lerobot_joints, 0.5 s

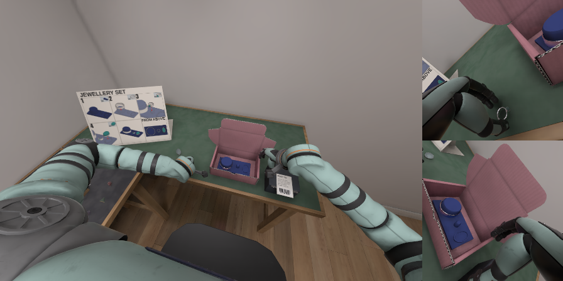R joints 36 39 -41 121 62 -99 71, 428 -101 141, 0 0 -100, 92 39 0, 71, tips 13 -3 105, 18 81 105, 3 81 105. L joints 45 55 -79 120 46 -100 138, 389 211 24, 0 0 -100, -93 -37 0, 31, tips 13 -18 105, 18 -61 105, 4 -61 105. Torso joints 349. Base. Head 16 47. Camera 87 22 627, 63 19 -75, 27 -96 -1
{"right_j1.pos": 36.1, "right_j2.pos": 38.9, "right_j3.pos": -41.5, "right_j4.pos": 121.5, "right_j5.pos": 61.8, "right_j6.pos": -99.5, "right_j7.pos": 71.4, "right_grip.pos": 88, "right_thumb_x.pos": 12.7, "right_thumb_y.pos": -2.7, "right_thumb_z.pos": 104.6, "right_index_x.pos": 17.9, "right_index_y.pos": 80.8, "right_index_z.pos": 105.4, "right_middle_x.pos": 3.3, "right_middle_y.pos": 81.1, "right_middle_z.pos": 105.2, "left_j1.pos": 44.7, "left_j2.pos": 55.2, "left_j3.pos": -79.0, "left_j4.pos": 119.9, "left_j5.pos": 46.1, "left_j6.pos": -99.7, "left_j7.pos": 137.8, "left_grip.pos": 38, "left_thumb_x.pos": 12.7, "left_thumb_y.pos": -17.7, "left_thumb_z.pos": 104.6, "left_index_x.pos": 18.0, "left_index_y.pos": -60.8, "left_index_z.pos": 105.2, "left_middle_x.pos": 3.5, "left_middle_y.pos": -61.1, "left_middle_z.pos": 105.5, "t1.pos": 348.7, "forward.pos": 0.0, "left.pos": 0.0, "turn_left.pos": 0.0, "pan.pos": 15.8, "tilt.pos": 46.8}

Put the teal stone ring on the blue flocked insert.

{"right_j1.pos": 36.4, "right_j2.pos": 38.8, "right_j3.pos": -41.5, "right_j4.pos": 121.3, "right_j5.pos": 62.0, "right_j6.pos": -99.6, "right_j7.pos": 71.4, "right_grip.pos": 88, "right_thumb_x.pos": 12.8, "right_thumb_y.pos": -2.1, "right_thumb_z.pos": 104.7, "right_index_x.pos": 17.8, "right_index_y.pos": 80.9, "right_index_z.pos": 105.4, "right_middle_x.pos": 3.3, "right_middle_y.pos": 81.3, "right_middle_z.pos": 105.2, "left_j1.pos": 44.3, "left_j2.pos": 54.4, "left_j3.pos": -80.9, "left_j4.pos": 117.6, "left_j5.pos": 43.2, "left_j6.pos": -97.0, "left_j7.pos": 138.0, "left_grip.pos": 38, "left_thumb_x.pos": 12.7, "left_thumb_y.pos": -17.4, "left_thumb_z.pos": 104.6, "left_index_x.pos": 18.0, "left_index_y.pos": -60.0, "left_index_z.pos": 105.4, "left_middle_x.pos": 3.5, "left_middle_y.pos": -61.0, "left_middle_z.pos": 105.5, "t1.pos": 348.3, "forward.pos": 0.0, "left.pos": 0.1, "turn_left.pos": 0.0, "pan.pos": 15.7, "tilt.pos": 46.8}
